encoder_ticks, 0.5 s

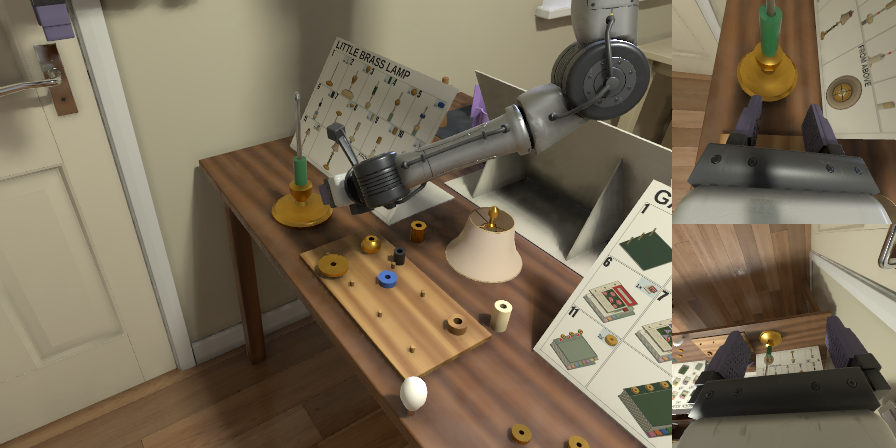R joints 50 19 -36 68 39 -104 24, 634 -225 408, 0 0 -100, 0 -100 0, 94. L joints -4 19 -39 79 77 -52 84, 263 41 114, -7 -81 -58, -100 9 0, 51. Torso joints 643. Base. Camera 688 705 615, -43 -68 -59, -85 53 0
2613,2261,1643,2827,2493,867,2320,94,2006,2263,1608,2949,2927,1454,3002,51,643,0,0,2048

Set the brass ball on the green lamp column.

2613,2261,1643,2826,2493,868,2320,94,1997,2325,1610,2914,2925,1432,2928,51,643,0,0,2048
